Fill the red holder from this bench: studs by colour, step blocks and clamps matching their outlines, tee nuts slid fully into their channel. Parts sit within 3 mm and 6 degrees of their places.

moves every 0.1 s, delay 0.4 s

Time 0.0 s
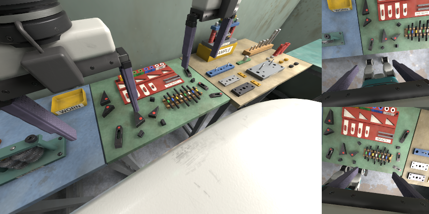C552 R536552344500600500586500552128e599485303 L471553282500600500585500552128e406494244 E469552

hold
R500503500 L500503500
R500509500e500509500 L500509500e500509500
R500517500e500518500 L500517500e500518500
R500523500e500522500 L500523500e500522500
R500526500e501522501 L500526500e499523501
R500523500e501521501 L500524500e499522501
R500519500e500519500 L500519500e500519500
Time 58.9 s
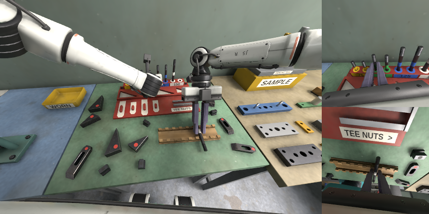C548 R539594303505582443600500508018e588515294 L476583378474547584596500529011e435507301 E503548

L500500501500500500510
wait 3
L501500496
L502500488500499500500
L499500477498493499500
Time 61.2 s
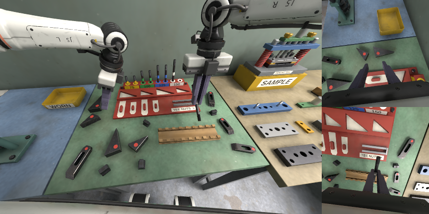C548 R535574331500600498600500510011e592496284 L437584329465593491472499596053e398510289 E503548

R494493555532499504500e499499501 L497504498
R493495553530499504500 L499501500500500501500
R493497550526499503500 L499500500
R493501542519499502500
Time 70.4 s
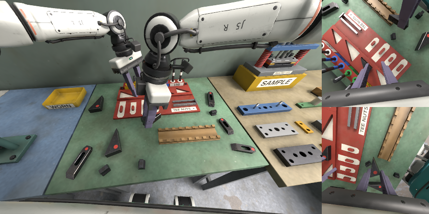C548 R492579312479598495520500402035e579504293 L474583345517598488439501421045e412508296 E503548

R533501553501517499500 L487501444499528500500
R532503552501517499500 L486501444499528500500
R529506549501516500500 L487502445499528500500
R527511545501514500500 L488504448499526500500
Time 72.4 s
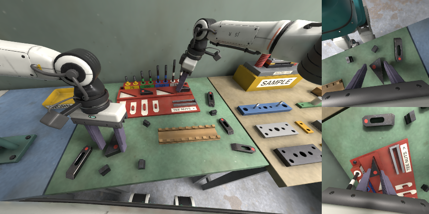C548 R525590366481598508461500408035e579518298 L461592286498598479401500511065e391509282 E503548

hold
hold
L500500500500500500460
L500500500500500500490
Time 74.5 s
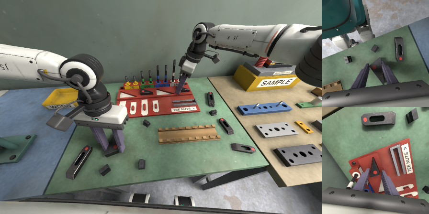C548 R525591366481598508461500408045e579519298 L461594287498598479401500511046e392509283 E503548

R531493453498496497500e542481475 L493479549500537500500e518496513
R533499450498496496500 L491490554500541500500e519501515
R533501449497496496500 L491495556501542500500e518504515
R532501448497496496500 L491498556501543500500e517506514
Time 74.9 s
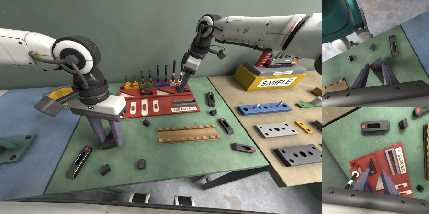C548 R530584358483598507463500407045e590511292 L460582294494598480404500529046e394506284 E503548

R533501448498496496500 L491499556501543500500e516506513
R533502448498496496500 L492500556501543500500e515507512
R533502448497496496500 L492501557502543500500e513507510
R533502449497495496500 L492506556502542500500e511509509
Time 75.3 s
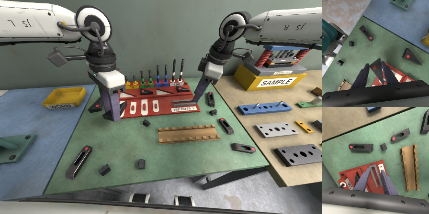C548 R543583339487599505468501405042e604507283 L456578314485598485433501574046e400507289 E503548

R533501449498495495500 L492511553502540500500e509512509
R532502450498496495500 L494515541501532500500e506512507
R530504453498497496500 L496517524501519500500e503511505
R524506463498497497500 L498514510502508500500e500508503
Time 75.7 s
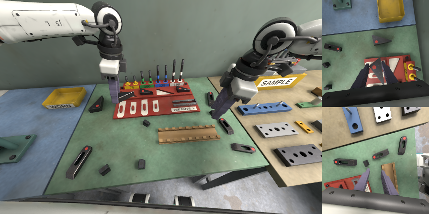C548 R559584314493600503474501403042e623508263 L452579342479598499499501600046e408511295 E503548

R516508476 L500506503e499502500
R508507487
R503504495499499499500 L500498500500500500500
hold
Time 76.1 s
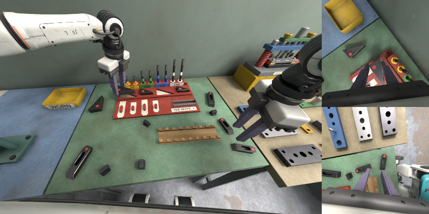C548 R572585293498600501480501402042e634515246 L449586356481598507538501593046e410516298 E503548

hold
hold
R500508500500499500500 L502500500
R500516501500498500500 L502502499
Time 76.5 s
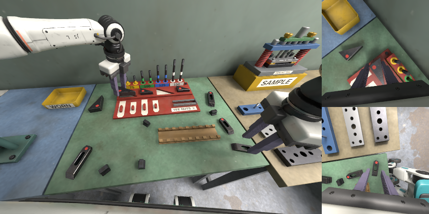C548 R575587289500600500482500402042e635518243 L449587357480598508539500592046e410516297 E503548

R500518500 L502505499
R500516500 L501507500
R499511500 L500506500
R500507500 L500504500
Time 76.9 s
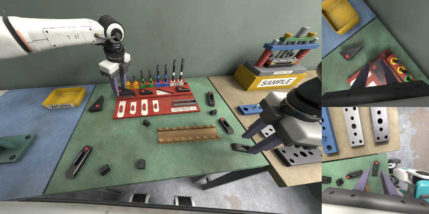C548 R575590289500600500483500401042e635519244 L450587357480598508539500592046e410516298 E503548

L500502500
hold
R500500500500500500460
R500500500500500500460
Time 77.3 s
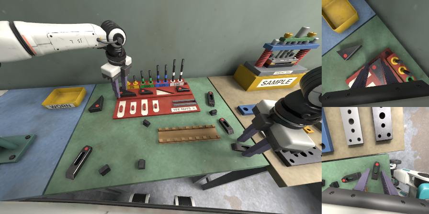C548 R575596289500600500484500401042e635520245 L450591356480598508539500592046e410517298 E503548

R500501500500500500460
hold
R500500499500500500464
hold
hold
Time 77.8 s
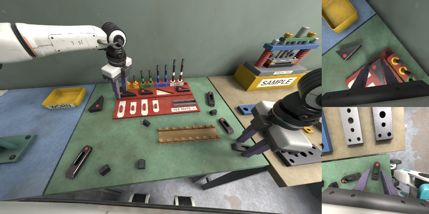C548 R575596289500600500484500401042e635520245 L450591357480598508539500592046e410518298 E503548

hold
hold
hold
L500500500500500500510
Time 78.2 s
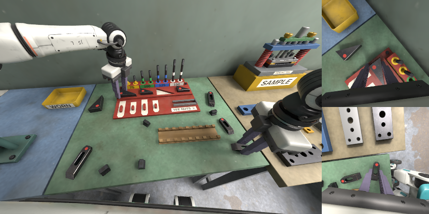C548 R575596289500600500484500401025e635520245 L450591357480598508539500592046e410518298 E503548

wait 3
R500495500 L500496499
R500487500 L499488499500499500500
R494476504500503500500 L495482495500490499500
R484466511500507500500 L487481489499475497500
R471465519500513500500 L481486485499464495500
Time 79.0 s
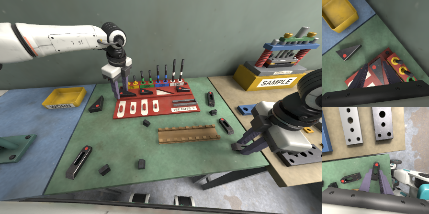C548 R575596289500600500484500401025e635520245 L450591357480598508539500592056e410517298 E503548

R460474526500518500500 L478495482500458494500
R453484530500521500500 L477501480500456494508e474499485
R450491531500523500500 L478502481501456495500
R450496532501524500500e454477540 L478501482502456495500
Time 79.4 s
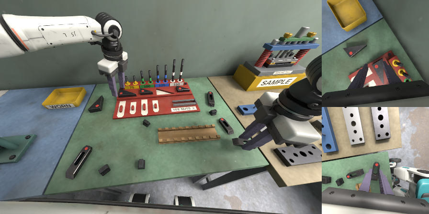C548 R571587291500600500479500402025e633516248 L447584354481598504521500598056e408515297 E503548

R450499533501524500500e452483536 L478502481503456496500
R450499533501523501500e451488533 L478503481504457496500
R450500533501523501500 L480504482504459497500
R450501533502524500500 L484505486503467498500
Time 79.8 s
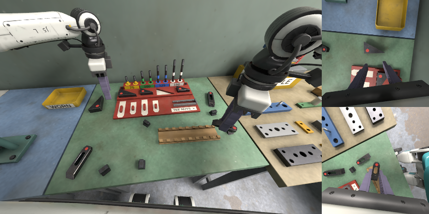C548 R549578305501600499446499416025e611500272 L437584345492600496450500587065e394515287 E503548

R450502533501524500500 L490508492502479499500
R451503533501523501500 L495508496501490500500
R453506533501522501500 L498505498500497500500
R457511530501521500500
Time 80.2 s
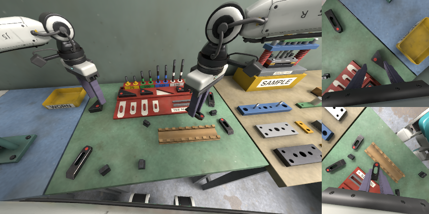C548 R527579319501600499420500440025e588496286 L427585337499600499408500540064e382517276 E503548

R462518527502519500500
R472521520502514500500
R487520512501507500500
R497515506
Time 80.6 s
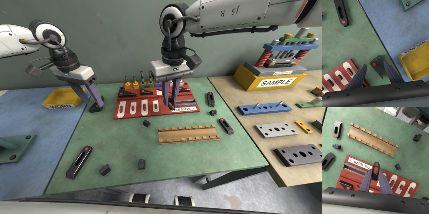C548 R505580333500600498404500471025e564501294 L425588335500600501404500527064e381519275 E503548

hold
hold
hold
hold
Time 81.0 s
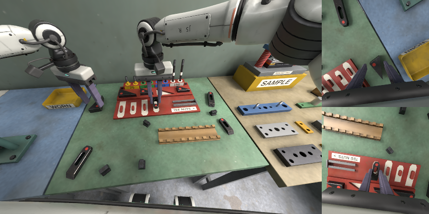C548 R495588339501600499401501488025e554507296 L425588335500600500404500527064e381519275 E503548

R501502500 L500506500
R501504501 L500512500
R500506501500501500500 L500513500
R500508500 L500512500
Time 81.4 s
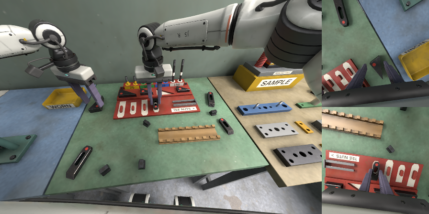C548 R495590340500600500401500488025e554508296 L425588335500600500404500527064e381519275 E503548

R500508500 L500509500
R500506500 L500505500500499500460
R500503500 L500502500500499500460
L500501500500500500460
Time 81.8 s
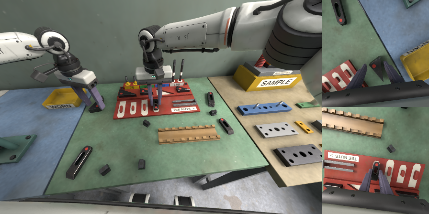C548 R495593340500600500401500489025e554509297 L425593335500600500404500527064e381520275 E503548

hold
L499501500500500500460
L500501500500500500490
L500501500500500500490
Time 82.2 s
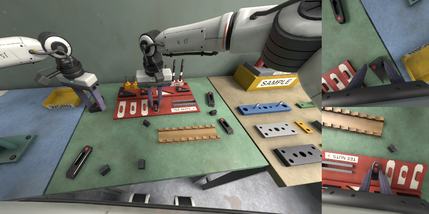C548 R495594340500600500401500489025e554510297 L425594335500600500404500526046e381521275 E503548

L500501500500500500490
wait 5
R500501500500500500510
R500501500500500500509
hold
hold
hold
hold
R500495500 L500496500
R500488500 L500488500
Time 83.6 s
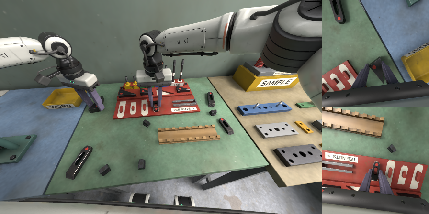C548 R495594340500600500401500489035e554510297 L425594335500600500404500526046e381521275 E503548

R510481495500499500500e511485495 L507476503500505500500
R526478487500498500500e529476491 L520466508500513500500
R541479481500497500508e545474488 L534466512501522500500e523482519
R549483476500497500500e552477485 L545475516501529500500e530484525
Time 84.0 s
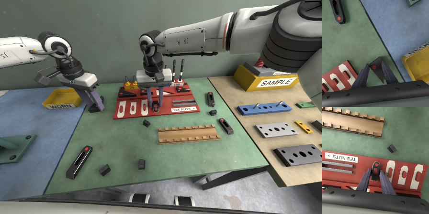C548 R495593340500600500401500489034e554509296 L425594335500600500404500526046e381520275 E503548

R552487474500496500500e554482481 L549485518501532500500e535489529
R553490474499496500500e553486478 L551492518500533500500e538495528
R553491474499496500500 L551496518501534500500e539498526
R553491473499496499500 L551498518501534500500e541499523
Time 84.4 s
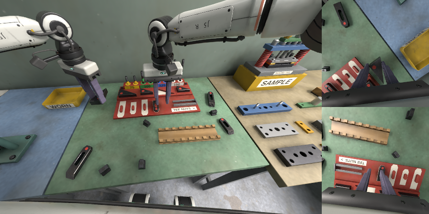C548 R508584334500600501401500485034e572498291 L436581339500600500413500549046e390514283 E503548

R553492474499496499500 L551498518501534499500
R551493475499497499500 L552499519501534499500
R542494479499498499500 L552501519501534500500
R529496486499498499500 L551502518501534500500
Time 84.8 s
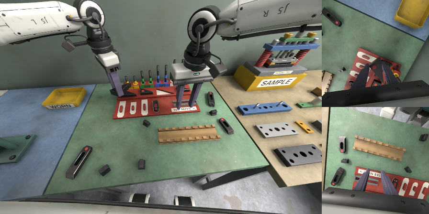C548 R531579322499600501402500479042e595493280 L458579347499600499449500586046e408513296 E503548

R515498493 L548506518501532499500
L544512517501529499500
R501500499 L533516513501523500500
L518516507501513500500
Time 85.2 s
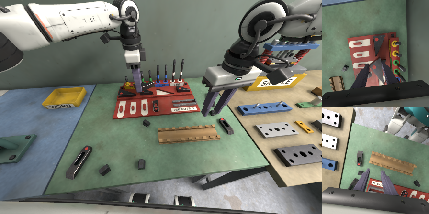C548 R549577314500600501403500476042e609495270 L478579355500600499492501600046e425515302 E503548

L506511504
L500505502
hold
hold
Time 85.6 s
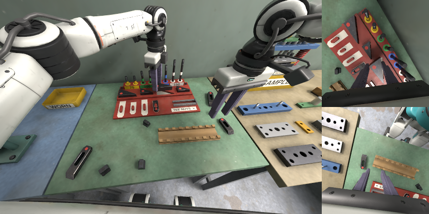C548 R553576312500600500403500474042e612496267 L498585361500600499537501593046e450522305 E503548

hold
L500500500500501499500
L501502499
L501505499
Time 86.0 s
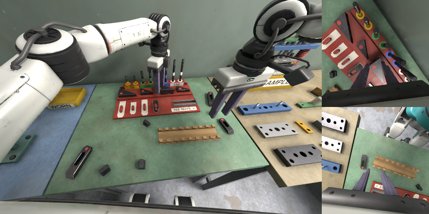C548 R553576312500600500403500475042e612496268 L499588362500600500538500592046e450523305 E503548

L500506500
L500506500
L500504500
L500501500
hold
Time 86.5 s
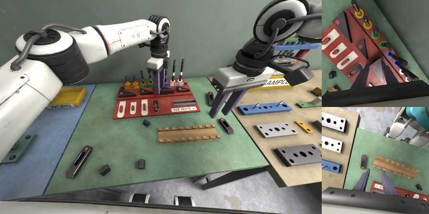C548 R553576312500600500403500475042e612496268 L499590362500600500539500592046e450524305 E503548

hold
L500500500500500500510
hold
hold
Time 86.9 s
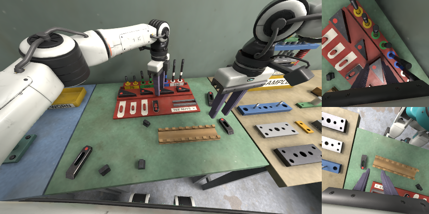C548 R553576312500600500403500475042e612496268 L499592362500600500539500592046e449525306 E503548

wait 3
L500496499500499500500
L499489497500498500500
L492482489500493501500
L481479475501485503500
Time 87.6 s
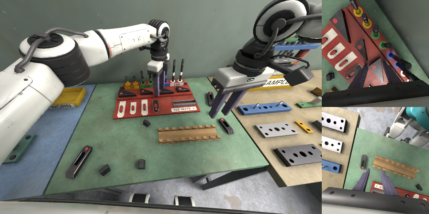C548 R553576312500600500403500475042e612496268 L499592362500600500539500592056e450525306 E503548

L472481463501478504488
L467488455500473504500e451478491
L465494452499471505500e455481488
L464497451499470505500e459485486
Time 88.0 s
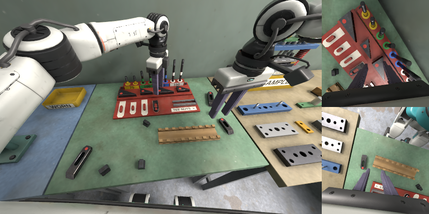C548 R553576312500600500403500475042e612496268 L497586358499600500531500595056e446522305 E503548

L464497451498470505500e463488485
L465497451497470505500e466490484
L465497451497470505500e467491482
L464497451496470505500e466493480
